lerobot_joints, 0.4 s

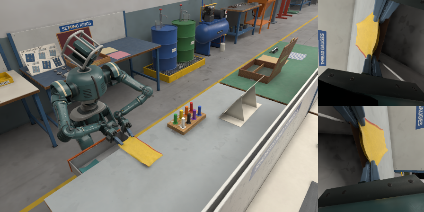R joints 66 24 -121 116 -17 -89 26, 438 -49 829, 92 13 -38, 38 2 93, 3. L joints 60 29 -116 118 -22 -87 22, 429 58 829, 91 -14 -38, -38 0 -92, 3. Torso joints 389. Base. Camera 1450 -676 1889, -59 59 -54, 72 69 -3
{"right_j1.pos": 65.8, "right_j2.pos": 24.0, "right_j3.pos": -120.8, "right_j4.pos": 115.8, "right_j5.pos": -17.0, "right_j6.pos": -89.0, "right_j7.pos": 26.2, "right_grip.pos": 3, "left_j1.pos": 60.2, "left_j2.pos": 28.8, "left_j3.pos": -115.9, "left_j4.pos": 118.1, "left_j5.pos": -21.9, "left_j6.pos": -87.1, "left_j7.pos": 22.2, "left_grip.pos": 2, "t1.pos": 389.3, "forward.pos": 0.0, "left.pos": 0.0, "turn_left.pos": 0.0}

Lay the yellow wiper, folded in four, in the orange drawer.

{"right_j1.pos": 70.7, "right_j2.pos": 27.5, "right_j3.pos": -117.0, "right_j4.pos": 123.3, "right_j5.pos": -7.4, "right_j6.pos": -86.5, "right_j7.pos": 21.2, "right_grip.pos": 0, "left_j1.pos": 63.6, "left_j2.pos": 30.1, "left_j3.pos": -110.5, "left_j4.pos": 124.8, "left_j5.pos": -10.4, "left_j6.pos": -89.5, "left_j7.pos": 17.4, "left_grip.pos": 0, "t1.pos": 389.7, "forward.pos": 0.1, "left.pos": -0.1, "turn_left.pos": 0.0}
